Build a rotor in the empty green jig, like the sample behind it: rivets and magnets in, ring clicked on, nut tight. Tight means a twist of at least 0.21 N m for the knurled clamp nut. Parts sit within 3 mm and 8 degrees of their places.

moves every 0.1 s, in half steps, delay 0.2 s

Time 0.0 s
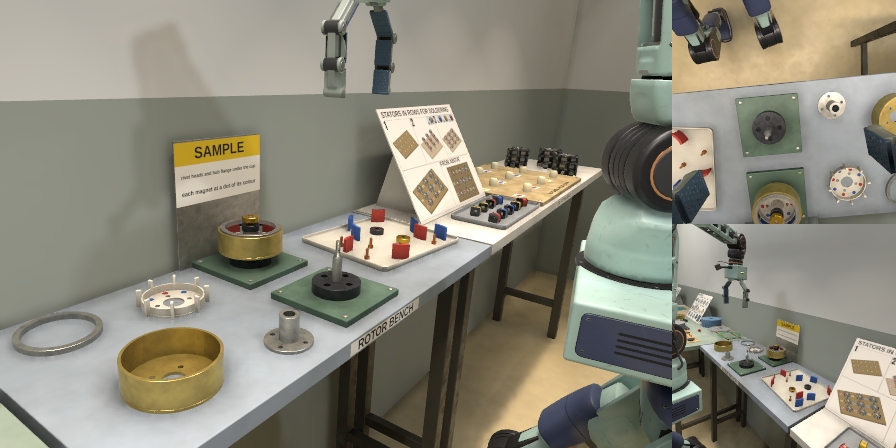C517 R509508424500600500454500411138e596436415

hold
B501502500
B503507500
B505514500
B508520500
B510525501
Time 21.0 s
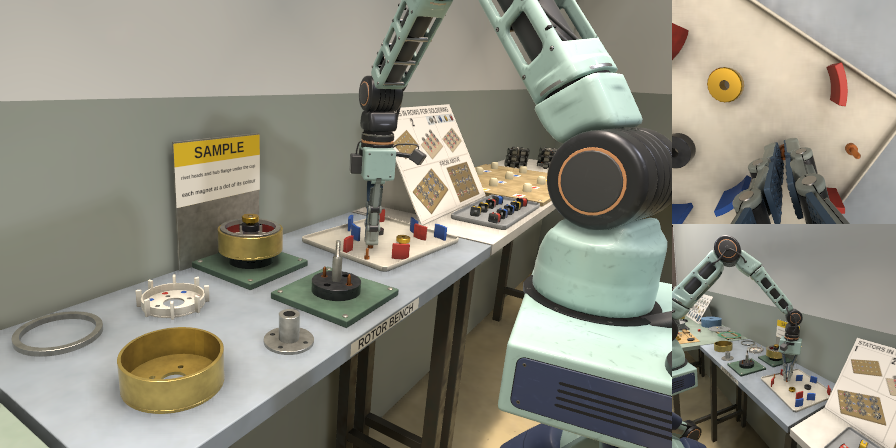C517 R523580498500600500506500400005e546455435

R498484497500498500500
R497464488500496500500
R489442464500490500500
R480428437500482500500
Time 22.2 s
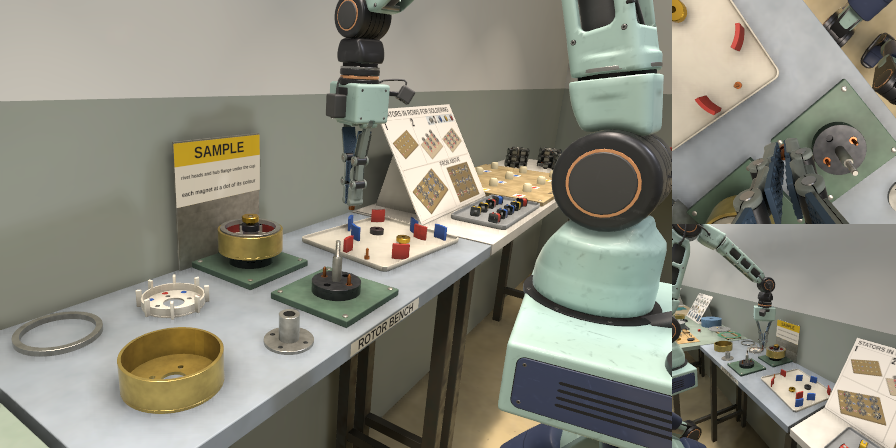C517 R508548456500600501551501414005e564437401

R469532408497472499500
R477570436497478499500
R488596467498486501500
R497600488499492503500
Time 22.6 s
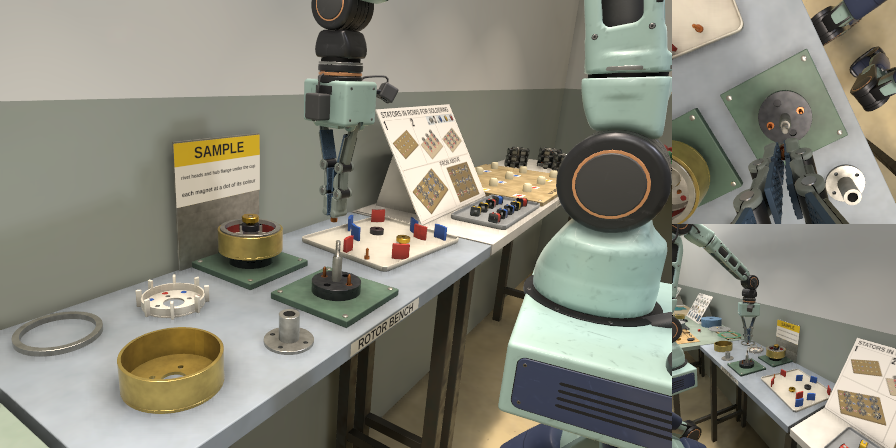C517 R502551438500600500567500426005e566436397

R499580498
R499550503
R501524502
hold
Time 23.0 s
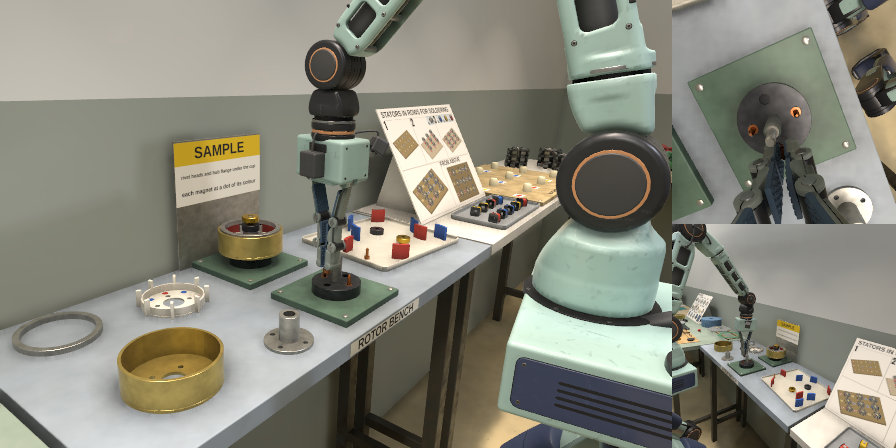C517 R501570435500600499571500429005e556439402

hold
hold
R500506500499500498500
R500512500
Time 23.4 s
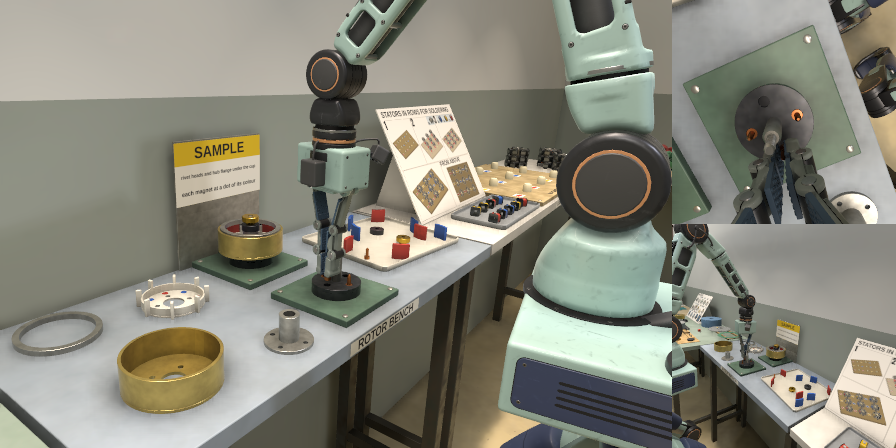C517 R501572435499600500571500429005e555440404

R500516500
R500514500
R500510500
R500506500
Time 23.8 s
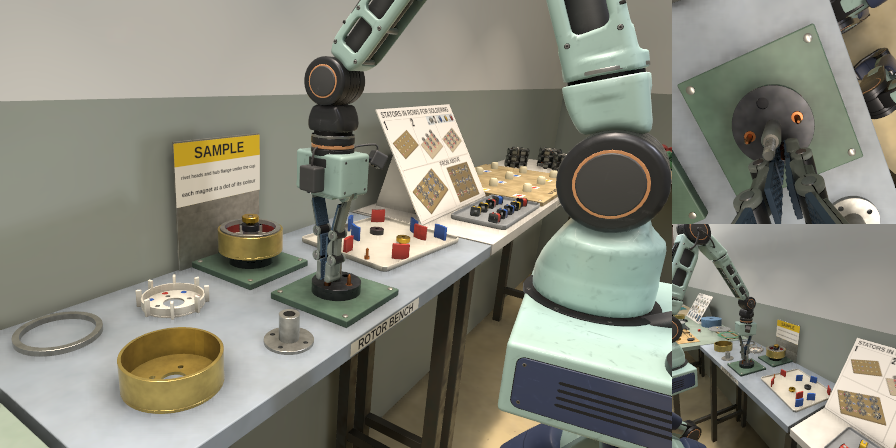C517 R501574435500600499571499429005e553441405

hold
R500502500
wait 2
R500500500500500500514
R500500500500500500512
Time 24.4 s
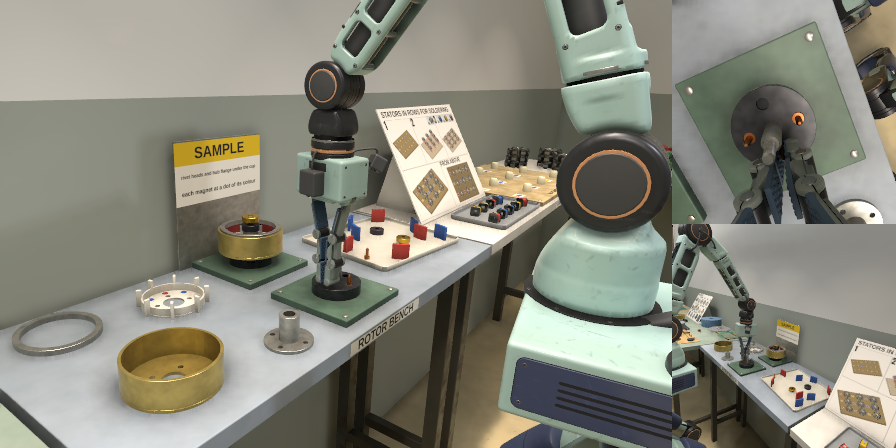C517 R501575435500600499571499429005e552441405

hold
hold
R500492500
R500478500
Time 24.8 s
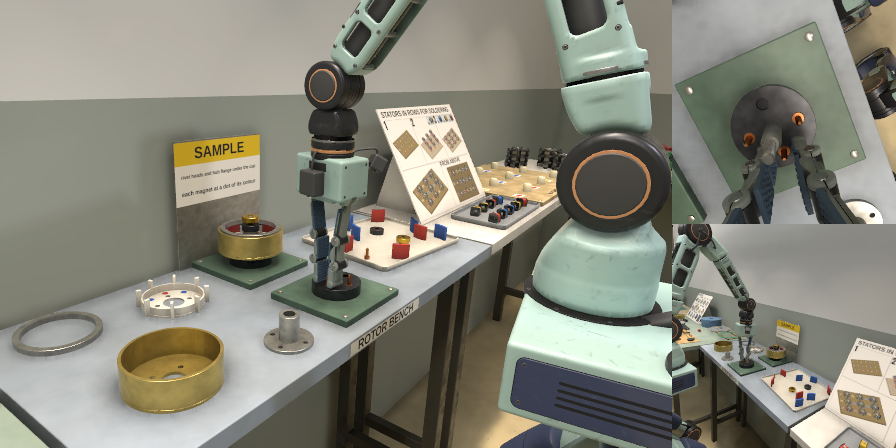C517 R501575435500600499571499429018e552441405

R500454500
R500426500
R502416506
R506424517
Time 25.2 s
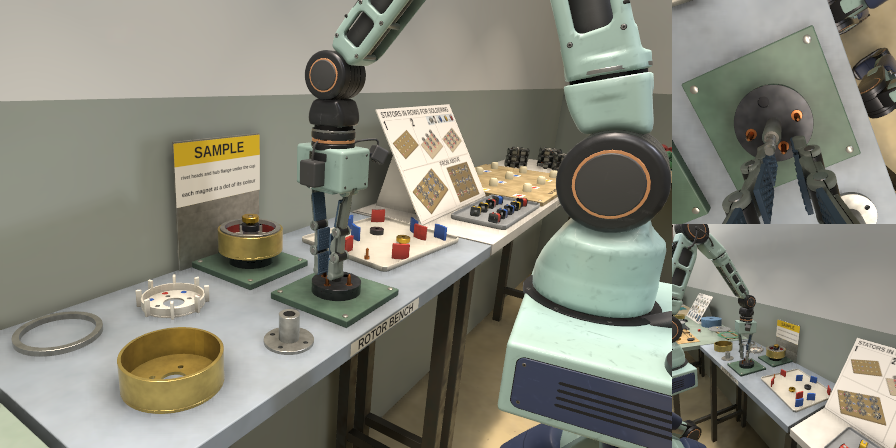C517 R501570435500600499571500429018e555439403

R514446543500498500500
R528476575
R536504599499496498500
R539522608
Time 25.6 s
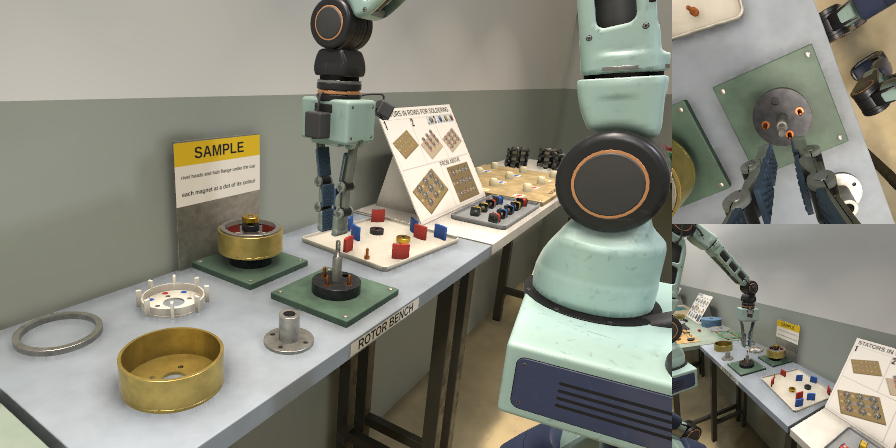C517 R503554440499600500571500430018e564437399

R543534613502496499500
R543542610503496501500
R538550602503496501500e465524559
R534556592502496499500e463528560
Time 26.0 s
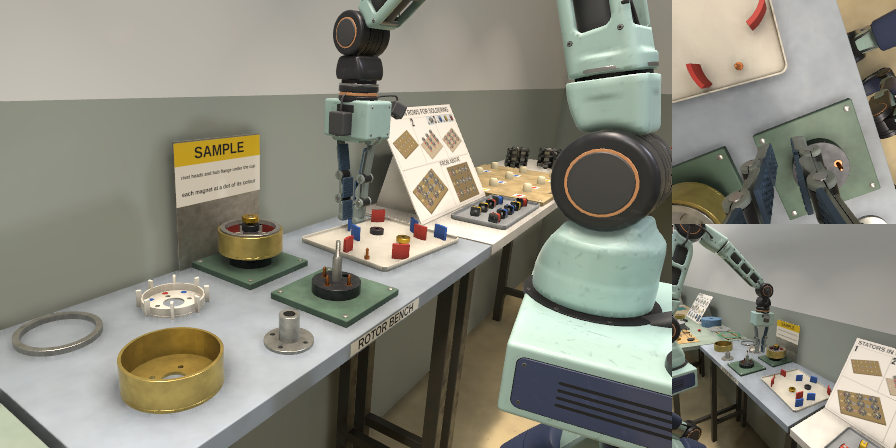C517 R512558462500600499573499432018e560439408

R523552564
R515544533
R504526509
R500510500503500501500
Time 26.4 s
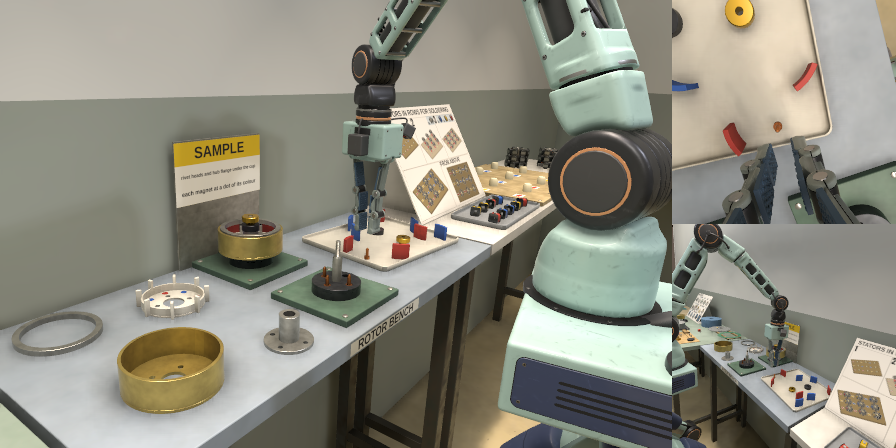C517 R520569481500600498575499434018e553445421

hold
hold
R500510500
R500522500
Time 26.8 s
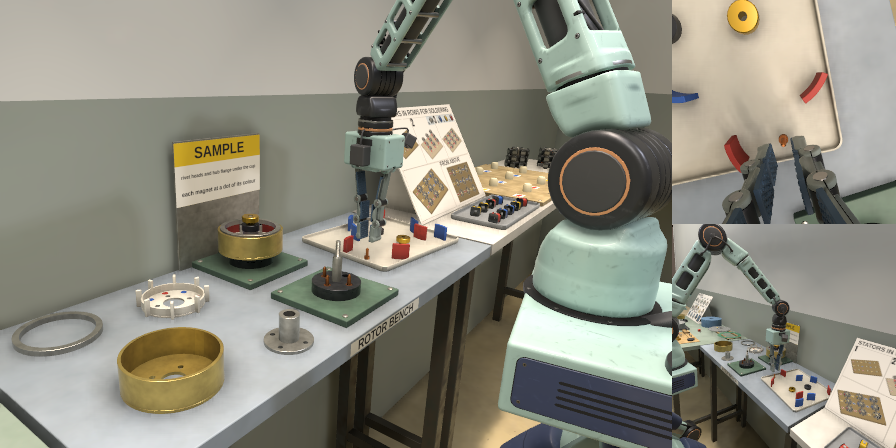C517 R520572482500600500575500434018e552446423

R498530501
R498532501
R500524500
R499514498500500500482
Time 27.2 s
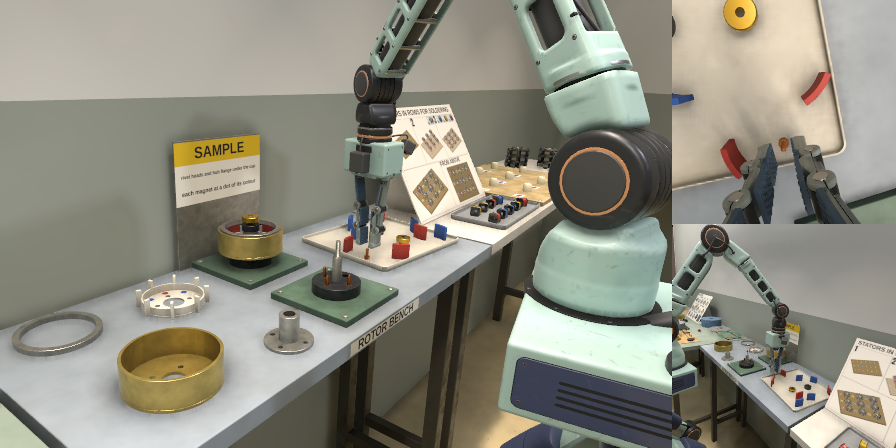C517 R520577482500600500575500434018e550448425

R499504498
R500502500
hold
hold
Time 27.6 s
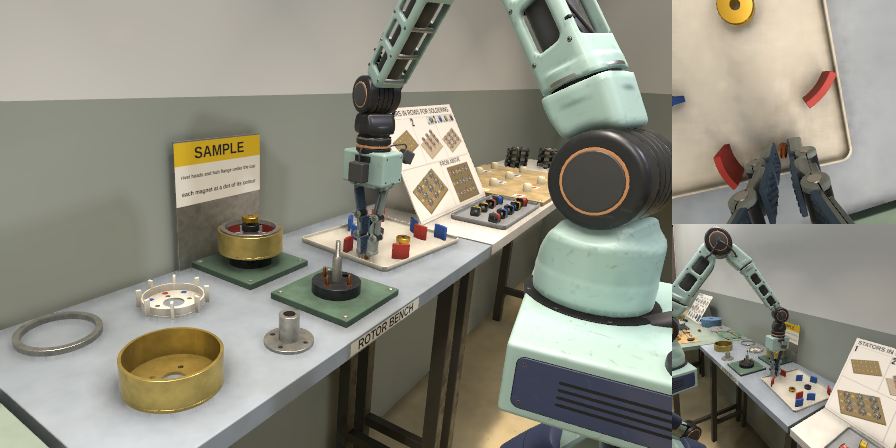C517 R520580482500600499575500433006e549449427

R499488498
R497472492
R492456469
R484450443
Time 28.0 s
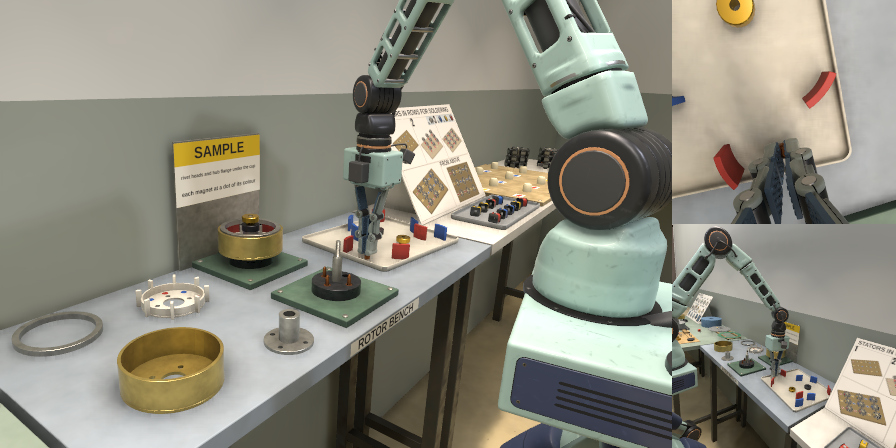C517 R520579482500600500575500434005e549449426

R475454418
R472464399
R470476393
R470486395
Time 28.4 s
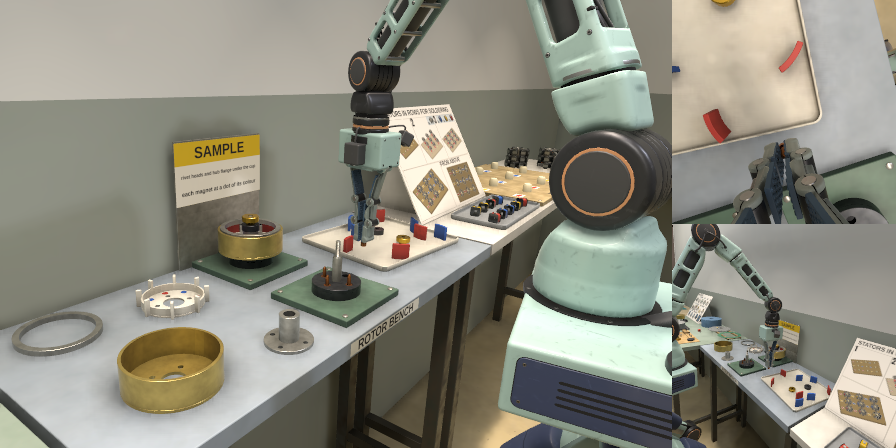C517 R515569468500600501575500434005e556441412

R474502412
R481518438
R490526466
R497526488
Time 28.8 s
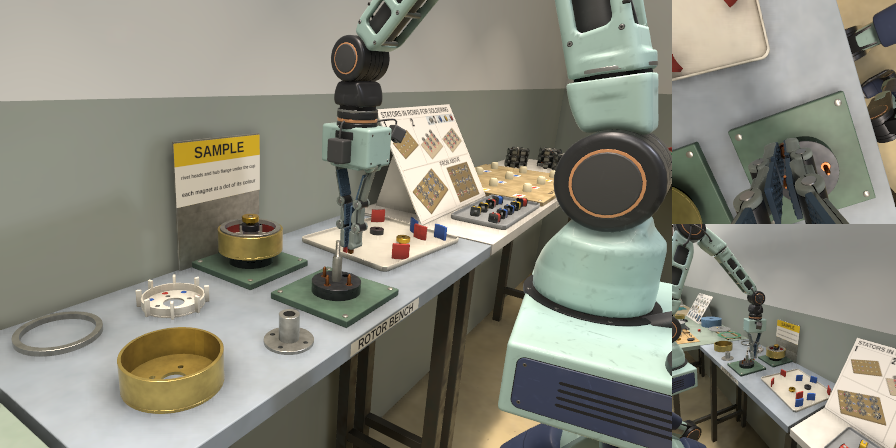C517 R510566449500600501575500434005e558439404

R499516498
hold
R500500500
hold
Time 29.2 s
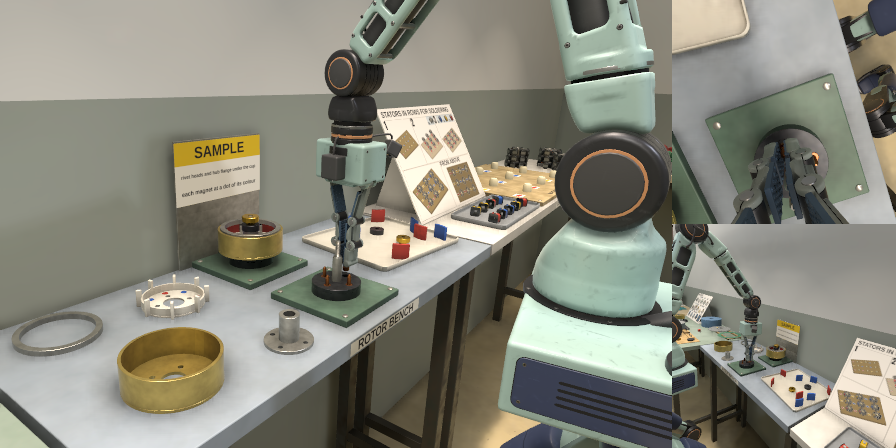C517 R508571445500600500575500434005e556440405

R500502500
R500506500501500502500
R502512499
R502516499501500502500
R500516500
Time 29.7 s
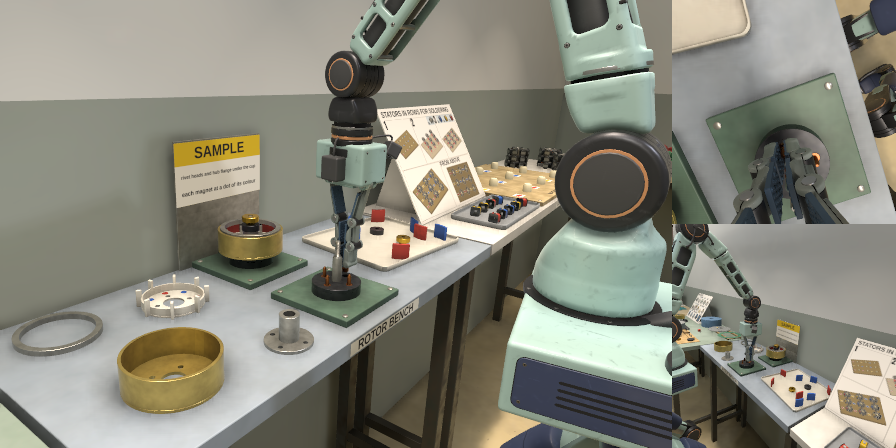C517 R508572445500600500575500434005e556440405

R500510500
R500506500499500498500
hold
hold
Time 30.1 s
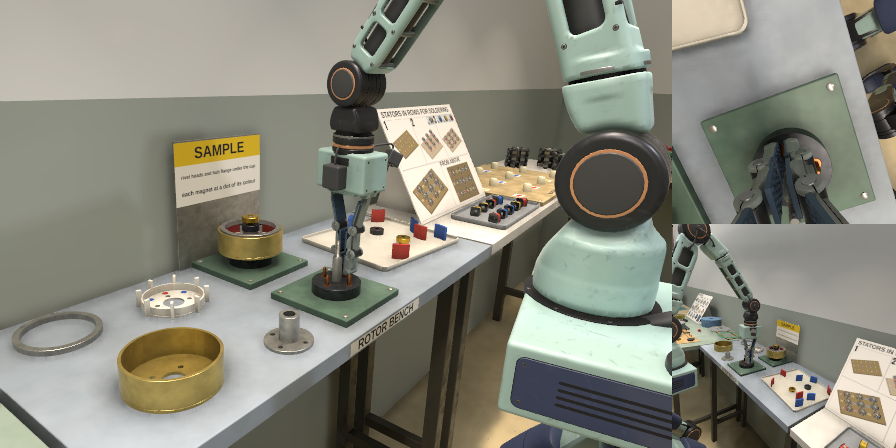C517 R508575445499600500575501434005e554440406

R500502500500500500514
R500502500500500500512
hold
hold
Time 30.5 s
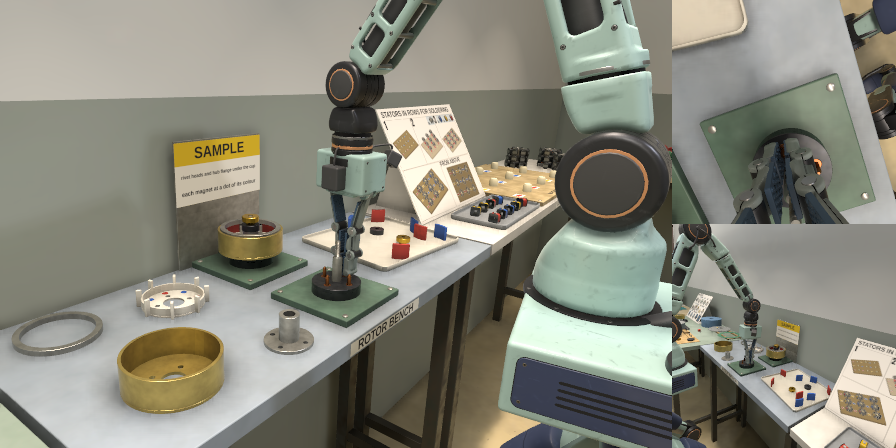C517 R508575445500600500575500434010e554441407

R500496500
R500486500
R499472498500500500532
R497452492
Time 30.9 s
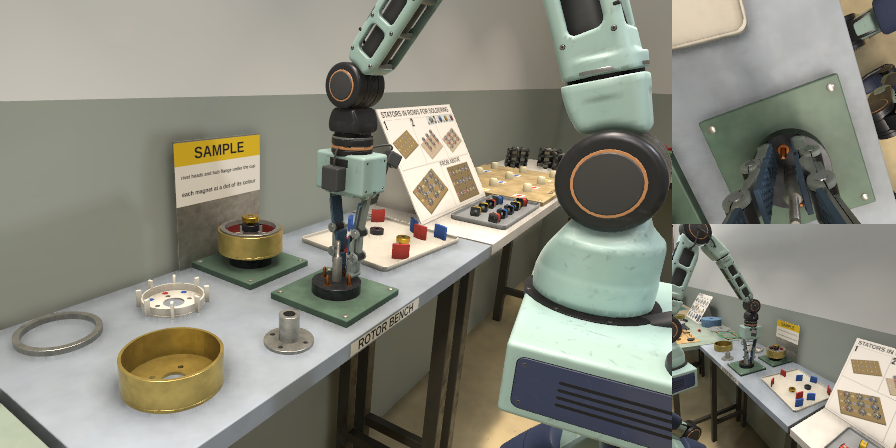C517 R508575445500600500575500434018e554441407

R491438479
R479442454
R467458431
R458482410
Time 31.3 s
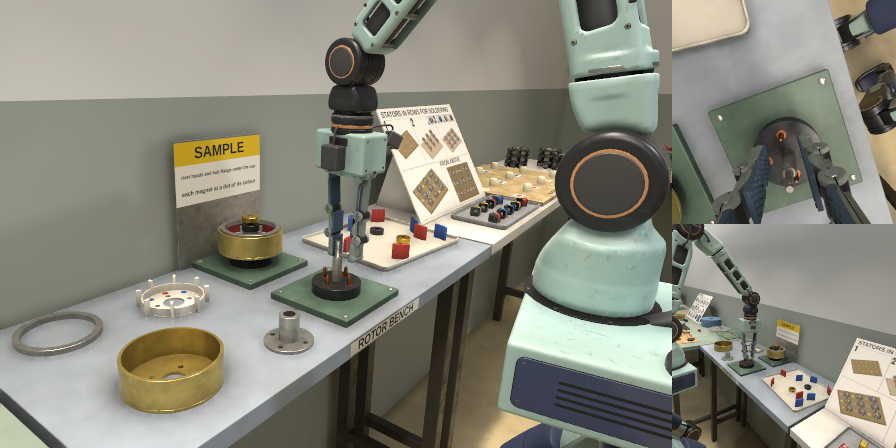C517 R507565443500600500575500434037e560438402

R455500398
R454516396
R453524399
R461530411
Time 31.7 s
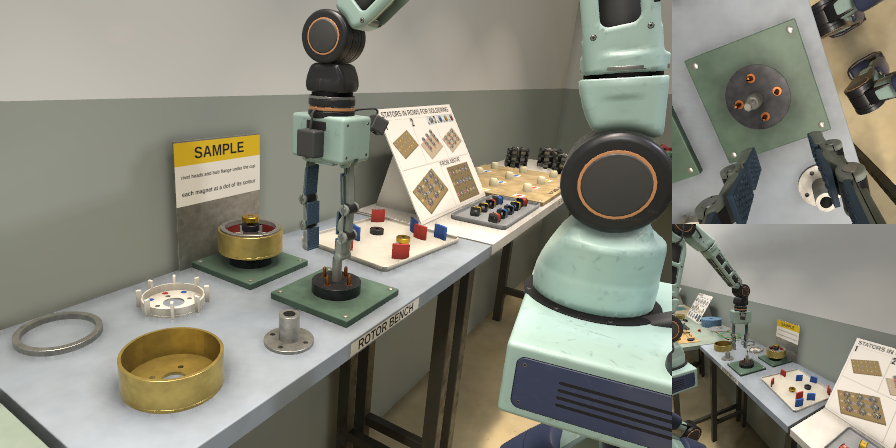C517 R499560425500600501575500434050e562437396

R468532430
R483530459
R491526482
R499514498
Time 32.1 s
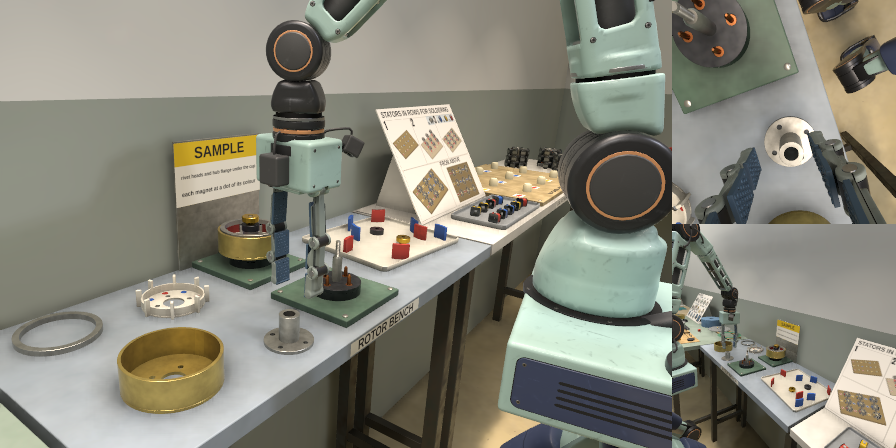C517 R489567405500600501575500434050e553439395

R501504502
hold
R500500500
R500502500
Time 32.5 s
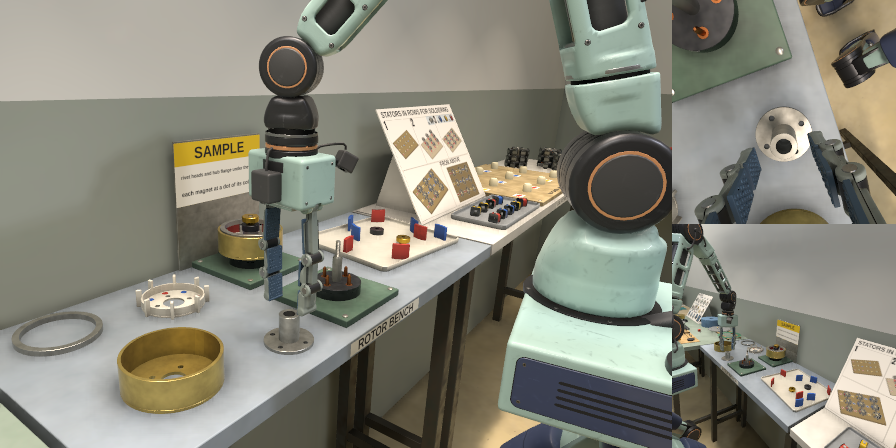C517 R488570404500600500575500434050e551440395

R500512500
R500522500
R500532500
R500534500
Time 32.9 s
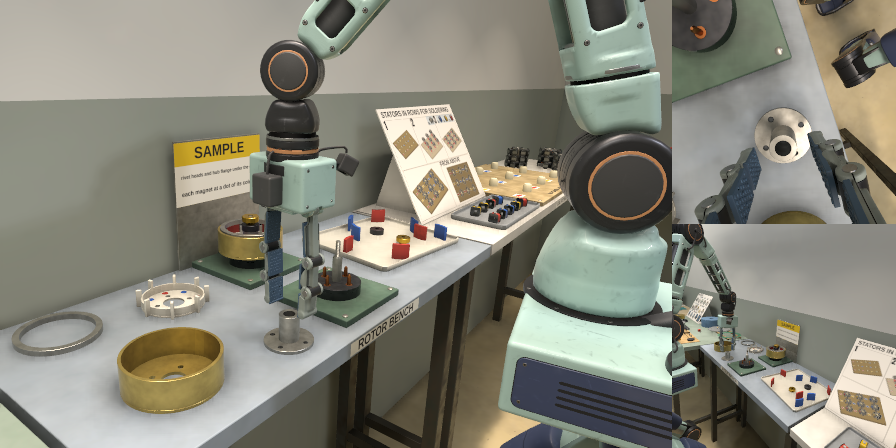C517 R488572404500600500575500434050e551440395

R498526501
R500514500500500500466
R500506500
hold
